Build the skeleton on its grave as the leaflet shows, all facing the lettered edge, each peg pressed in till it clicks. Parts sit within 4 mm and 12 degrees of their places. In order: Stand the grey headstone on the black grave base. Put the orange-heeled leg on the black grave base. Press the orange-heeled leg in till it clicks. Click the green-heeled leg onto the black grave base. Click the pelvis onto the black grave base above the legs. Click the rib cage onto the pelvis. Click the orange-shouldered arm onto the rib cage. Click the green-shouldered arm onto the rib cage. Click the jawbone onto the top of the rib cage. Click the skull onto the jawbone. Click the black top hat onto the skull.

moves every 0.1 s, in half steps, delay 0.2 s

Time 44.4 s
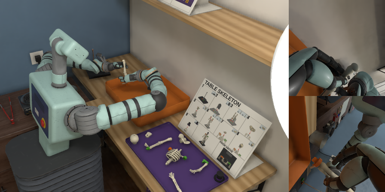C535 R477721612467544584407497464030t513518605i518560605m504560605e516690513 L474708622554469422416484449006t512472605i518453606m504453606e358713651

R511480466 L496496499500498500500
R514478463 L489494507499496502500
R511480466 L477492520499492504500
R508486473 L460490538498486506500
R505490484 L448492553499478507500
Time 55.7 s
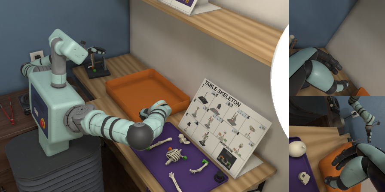C535 R509734525516595528429491570025t513520604i518558605m504558605e498671433 L444707667598520503506485401023t513479604i518443605m503443605e335725637

R517538465476526504500 L581464477511494493500e641566527
R510526480485518503500 L576474481511492493500e638568506
R506516489492510501500 L564482484509492492500e619562487
L540492491506494492500e579546480
L522498494505498494500e544530483
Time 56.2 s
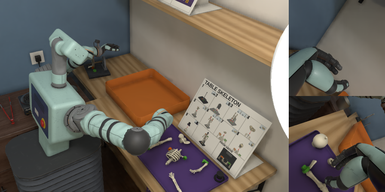C535 R514744516515598508446502584025t513520604i518558605m504558605e497673431 L465699662598514510512492401023t513479604i518443605m503443605e370741641

Le519516489
hold
hold
L498498499
hold
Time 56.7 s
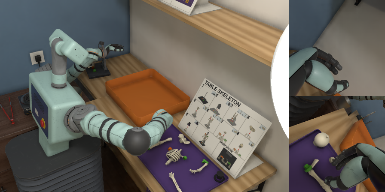C535 R514744515516598508446502584025t513520604i518558605m504558605e497673431 L468699661599511512512494401023t513479604i518443605m503443605e376745639

hold
R497498500
R496498502
hold
hold
hold
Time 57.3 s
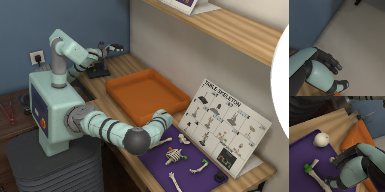C535 R514744516516598508446502584025t513520604i518558605m504558605e497673431 L468699661599511512512494401023t513479604i518443605m503443605e376746639

R500512500
R504528501499502502500
R506540502
R505548504498500499500
R506544502
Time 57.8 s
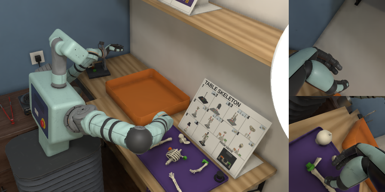C535 R515751516515599507447502585025t513520604i518558605m504558605e500673434 L468699661599511512512494401023t513479604i518443605m503443605e376746639

R504536501
R502524501
R500512500
hold
hold
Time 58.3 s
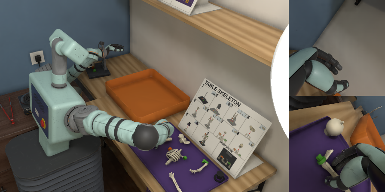C535 R516760517515599506447503585025t513520604i518558605m504558605e504675439 L468699661599511512512494401023t513479604i518443605m503443605e376746639

Rt500503500i500499500m500498500
Rt500505500i500496500m500496500
Rt500505500m500496500
Rt500504500i500496500m500496500
Rt500504500i500496500m500496500
Rt500504500i500496500m500496500
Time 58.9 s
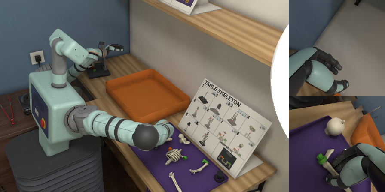C535 R516760517515599506447503585017t513525604i518555605m504554605e504675439 L468699661599511512512494401023t513479604i518443605m503443605e376746639

Rt500504500i500496500m500496500
Rt500504500i500496500m500495500
Rt500499500i500496500m499500500
hold
Rt500506498i500499499m500498499
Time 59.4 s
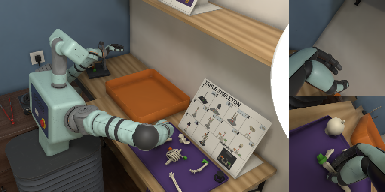C535 R516760517515599506447503585008t513529605i518550605m504550606e504675439 L468699661599511512512494401023t513479604i518443605m503443605e376746639

Rt501511497i500497498m500496499
Rt501514496i499495498
Rt501511496i499494498m500496498
Rt501510497
R497498500
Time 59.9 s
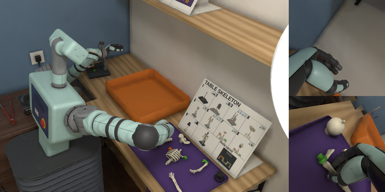C535 R516760517515599506447503585006t513530604i518549605m503549605e504675439 L468699661599511512512494401023t513479604i518443605m503443605e376746639

Ri500493498
R498496499 Lt500501500i500498500m500499500
R499486502 L498496499503500505500
R501474506501496498500 L498496499506502512500i500499500e510498500
R505456517499488494500 L498494493508508519500e513496503
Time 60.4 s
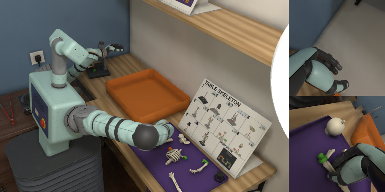C535 R516760517515599506447503585006t513530604i518549605m503549605e504674439 L468699661599512512512494401024t513479604i518442605m503442605e376745639

R508440529499480492500 L501490486512512527500
R511436544499470489500 L502488478517516534500
R516440558500462484500e525472555 L503486470519520538500
R512450565501458483500 L505486461519520540500
R507458569502456484500 L506484454519520540500
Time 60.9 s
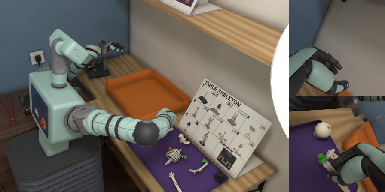C535 R519748523520598509434507575006t513530604i518549605m503549605e505671442 L469698658595531506504506400025t512480604i518441605m503442605e378740642

R502464572502456484500 L506484447518520539500
R498470574504456485500 L506484444518520539500
R491474577504456488500 L507484442518520539500
R486476580504456488500 L510486439519520540500
R478476584507456488500 L510490439519520540500e537412514
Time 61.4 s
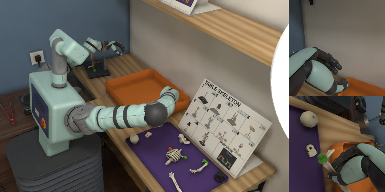C535 R522737544529594521411518542006t513530604i518549605m503549605e513666462 L470696644577564499480522405025t512480604i518442605m503442605e383723651

R471478586509456489500 L510492439518520539500
R466482583509456492500 L508492441518520539500
R458484579509458492500 L509496443518520539500
R454484578511458493500 L509500446518520539500
R448484576509458495500 L508506451518520539500e542432485
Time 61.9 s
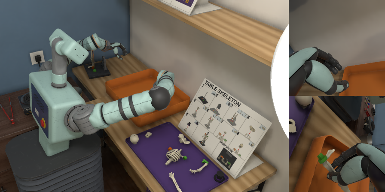C535 R515731568525589537403526502006t513530604i518549605m503549605e516665485 L472696628547588503454527416025t512480604i518442605m503442605e394699654

R442486571508460496500 L508512458518520539500e538436481
R439488569510462497500 L506514464518520539500e535448481
R433488567511462499500 L504518472514518534500e532466482
R431490563510462500500 L503520480512514527500
R437492555509466502500 L501516488508510519500
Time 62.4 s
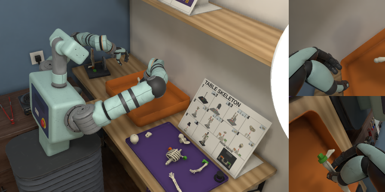C535 R499728593509585552413532463006t513530604i518549605m503549605e511667512 L474700616510598516428518433025t512480604i518442605m503442605e407678648

R447492542509474502500 L499512494504506511500
R462494526506482499500 L500506497502502504500
R477494513503490500500
R488496503502496501500t500510497
hold
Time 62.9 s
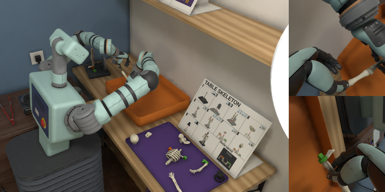C535 R484726606494582558425534444006t513530604i518549605m503549605e506670524 L474704615498598522422512439025t512480604i518442605m503442605e410677647

hold
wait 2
L498496496
hold
R501496496
hold
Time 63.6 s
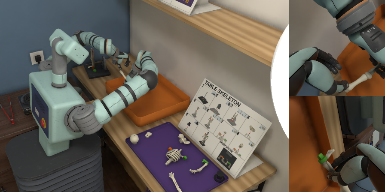C535 R484726606493581558425534443006t513530604i518549605m503549605e506670524 L474704614498598522422512438025t512480604i518442605m503442605e410677647

hold
hold
R498492496 L498492496e493484499
R497478495501500498500e496488499 L497476495e479438491
R497460495e491480498 L495460493e471410482
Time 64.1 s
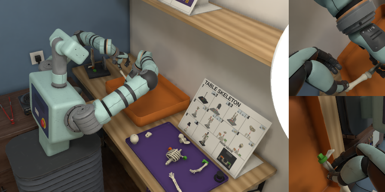C535 R484726606493581558425534443006t513530604i518549605m503549605e506669524 L474704614498598522422512439025t512480604i518442605m503442605e409675647

R497448495e488472499 L495448493501500498500e470406479
R497446495e487472500 L497444495e476416479
R498456499e489476501 L498454499e484438485
R500464500e488474503 L502462501e489448489
R500462500e486470502 L503460500e490444487
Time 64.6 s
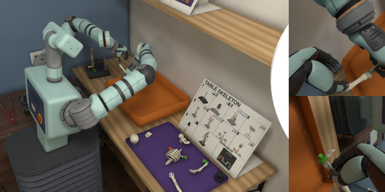C535 R483713605493581558425535443006t513530604i518549605m503549605e503661523 L473691614499597523422513438025t512480604i518442605m503442605e401651642

R501458498e486470502 L501458498e490442484
R500466497e490478503 L500466497500500500500e491450488
R500482497e492490504 L500482497e496462492
R501494498 Le501482496
L501500498499500502500
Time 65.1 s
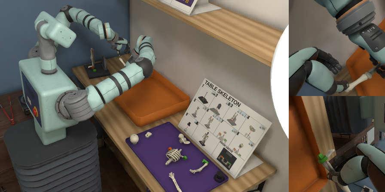C535 R484705606493581558425534443006t513530604i518549605m503549605e500655523 L473682614499597522422513438025t512480604i518442605m503442605e399638638

hold
hold
hold
L496508499501500498500
R497496495 L496526502
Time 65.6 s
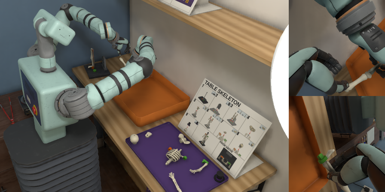C535 R484705606493581558425534443006t513530604i518549605m503549605e500654524 L474683615498598522422512438025t512480604i518442605m503442605e399636638

L498542506501498498500
L500550510
L501546508
L498536506501500498500
L498522503
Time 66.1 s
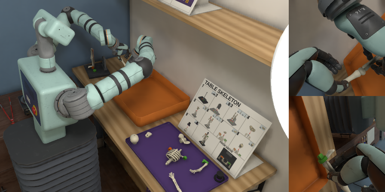C535 R484705606493581558425534443006t513530604i518549605m503549605e500654523 L474693617499597522423513438025t512480604i518442605m503442605e399641640

L497510500
hold
L500498497
L500498497t500498500i500502500m500503500
Lt500496500i500504500m500505500
Li500504500m500505500
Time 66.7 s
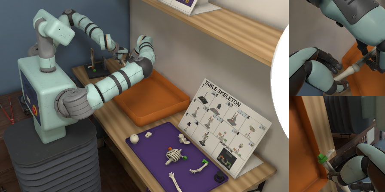C535 R484705606493581558425535443006t513530604i518549605m503549605e500654523 L474699618499597523423514438025t512480604i518442605m503442605e400644641

Lt500497500i500504500m500506499
Lt500497500i500504500m500506499
Li500504500m500505500
Lt500497500i500505500m500504500
Lt500502500i500505500m500499500
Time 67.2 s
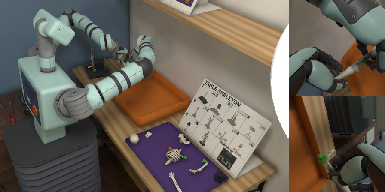C535 R484705606493581558425534443006t513530604i518549605m503549605e500654523 L474699618499597523423514438014t513475604i518447605m503450605e400644641

Li500505500
Li500505500
Lt500497500i500501500m500501500
Lt501492498i500503498m500503499
Lt501488497i500505497m500504499
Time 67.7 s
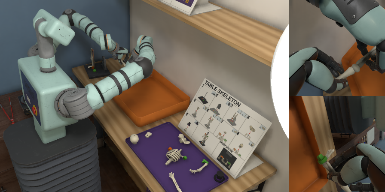C535 R484705606493581558425534443006t513530604i518548605m503549605e500654523 L474699618499597523423514438013t513477604i518453606m503450605e400644641

Li499506497
Li499507498m500503499
hold
hold
Li500507497
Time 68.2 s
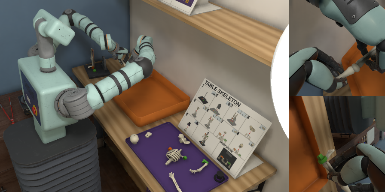C535 R484705606493581558425534443006t513530604i518548605m503549605e500654523 L474699618499597523423514438009t513474604i517453605m503452605e400644641

hold
Rt500508498i500495498m501497499
Rt500503499i500498499m500499499
Rt500499500i500501500m500501500
Rt500499500i500501500
